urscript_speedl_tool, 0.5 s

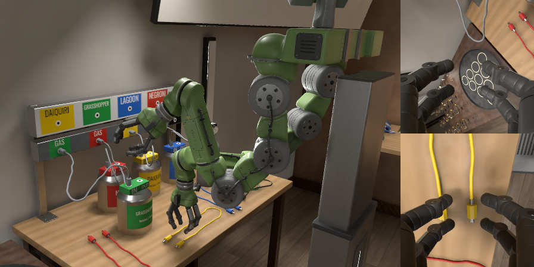R -35 700 1190, -1 100 -1, 83 0 -55, 34, tips 18 -25 147, 18 25 147, -18 25 147, -18 -25 147. L -214 361 1078, -74 66 11, 66 75 0, 33, tips 18 25 146, 18 -24 146, -18 -25 146, -18 25 146. Base. Camera 767, 1 28 96, 100 -4 0

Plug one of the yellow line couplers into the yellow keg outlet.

speedl(in_tool([-0.001, -0.003, 0.001, 0.00, 0.00, 0.00]), a=5) # right
rq_move(186) # right
set_thumb([0.000, 0.000, 0.000]) # right
set_index([0.000, 0.000, 0.000]) # right
set_middle([0.000, 0.000, 0.000]) # right
set_ring([0.000, 0.000, 0.000]) # right
speedl(in_tool([0.000, -0.001, 0.005, 0.00, 0.00, 0.00]), a=5) # left
rq_move(188) # left
set_thumb([0.000, 0.000, 0.000]) # left
set_index([0.000, 0.000, 0.000]) # left
set_middle([0.000, 0.000, 0.000]) # left
set_ring([0.000, 0.000, 0.000]) # left
set_base([-0.005, -0.004, 0.034])
